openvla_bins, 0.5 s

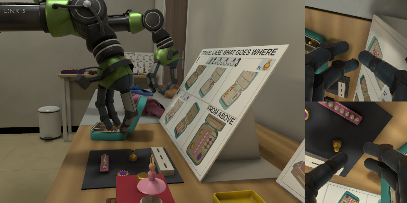R -78 50 525, 1 93 37, -73 -25 64, 20, tips 0 -19 146, 12 18 147, -12 18 146. L 25 -41 804, -21 98 -4, 95 21 24, 5, tips 0 12 145, 12 -18 147, -12 -2 143. Base. Camera 1040, 3 -98 -20

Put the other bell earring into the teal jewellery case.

149 133 128 128 128 128 40 128 128 128 128 128 128 128 128 128 128 128 128 128 128 128 10 128 128 128 128 128 128 128 128 128 128 128 128
